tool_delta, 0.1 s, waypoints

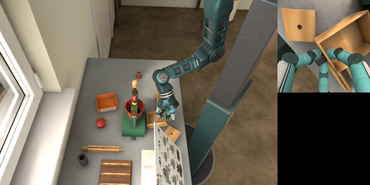R 168 969 631, 7 100 -1, -48 4 88, 13, tips 0 -14 151, 12 7 152, -14 8 151. Base. Camera 1042, 2 78 63, 100 -3 0

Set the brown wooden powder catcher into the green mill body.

R521511507494509500487t498523486i486493492m523475479 B500500500
